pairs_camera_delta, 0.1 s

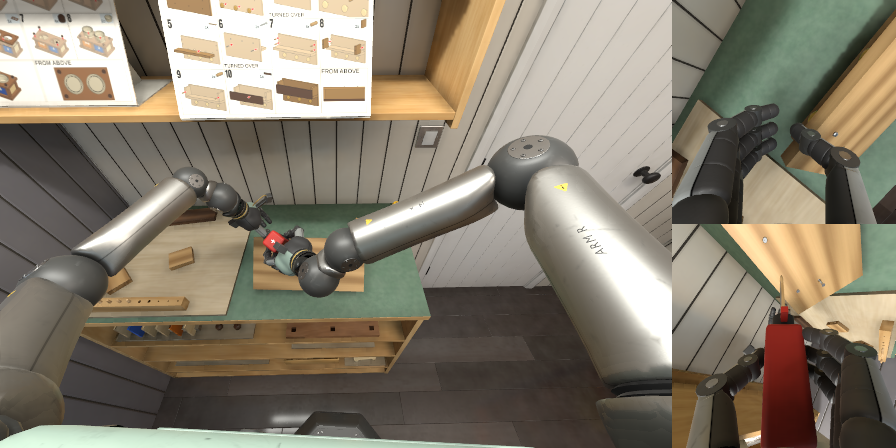R -143 55 651, -48 -18 86, -52 85 -12, 35, tips 0 -27 144, 23 29 146, 0 27 146, -23 24 146. L -245 13 842, 21 35 91, 53 74 -41, 13, tips 0 16 145, 23 -15 146, 0 -15 146, -23 -15 146. Base. Head 2 47. Camera 1642, 0 -68 -73

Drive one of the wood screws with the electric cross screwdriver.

R: position x=-38 y=+38 z=-4 rotation rx=+5.5 ry=-2.7 rz=-6.1 grip=-15 thumb thumb_x=+0 thumb_y=+40 thumb_z=-21 index index_x=+0 index_y=-23 index_z=-7 middle middle_x=+0 middle_y=-24 middle_z=-8 ring ring_x=+0 ring_y=-23 ring_z=-8 | L: position x=+0 y=+0 z=+0 rotation rx=+0.1 ry=+0.0 rz=+0.1 grip=+1 thumb thumb_x=+0 thumb_y=+0 thumb_z=+0 index index_x=+0 index_y=+0 index_z=+0 middle middle_x=+0 middle_y=+0 middle_z=+0 ring ring_x=+0 ring_y=+0 ring_z=+0 | base forward=+0 left=+0 turn_left=+0.0 | head pan=-0.1 tilt=+0.0
